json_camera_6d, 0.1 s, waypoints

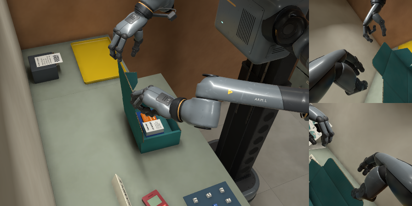R -94 -159 1044, -20 79 58, -71 29 -64, 49, tips 17 14 123, 27 79 125, 6 80 125, -13 40 67. L -32 14 941, -48 37 79, 69 72 8, 24, tips 17 -27 123, 25 -67 124, 6 -68 124, -13 -40 66. Base. Camera 979, 5 -71 -70
{"right": {"position": [-0.094, -0.159, 1.044], "rotation": [0.672, 0.544, -0.503, -0.712, 0.288, -0.640], "gripper": 0.049, "thumb": [0.017, 0.014, 0.123], "index": [0.027, 0.079, 0.125], "middle": [0.006, 0.080, 0.125], "ring": [-0.013, 0.040, 0.067]}, "left": {"position": [-0.032, 0.014, 0.941], "rotation": [0.538, -0.587, 0.605, 0.690, 0.719, 0.084], "gripper": 0.024, "thumb": [0.017, -0.027, 0.123], "index": [0.025, -0.067, 0.124], "middle": [0.006, -0.068, 0.124], "ring": [-0.013, -0.040, 0.066]}, "base": [0.000, 0.000, 0.000]}

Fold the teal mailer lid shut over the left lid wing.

{"right": {"position": [-0.086, -0.116, 1.008], "rotation": [0.480, 0.635, -0.605, -0.845, 0.150, -0.513], "gripper": 0.049, "thumb": [0.017, 0.014, 0.123], "index": [0.026, 0.079, 0.125], "middle": [0.006, 0.079, 0.125], "ring": [-0.013, 0.040, 0.067]}, "left": {"position": [-0.032, 0.069, 0.944], "rotation": [0.689, -0.492, 0.532, 0.521, 0.847, 0.109], "gripper": 0.018, "thumb": [0.017, -0.029, 0.123], "index": [0.025, -0.065, 0.124], "middle": [0.006, -0.066, 0.124], "ring": [-0.013, -0.040, 0.067]}, "base": [0.000, 0.000, 0.001]}
